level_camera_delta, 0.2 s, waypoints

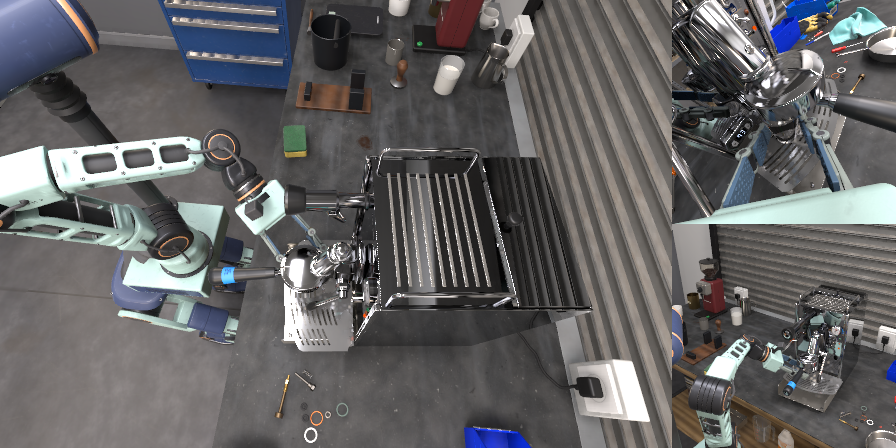R -31 638 225, 60 57 -57, -75 14 -64, 50. Camera 779, 3 89 45, 100 -3 0

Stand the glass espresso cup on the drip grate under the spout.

R501504495482500495490
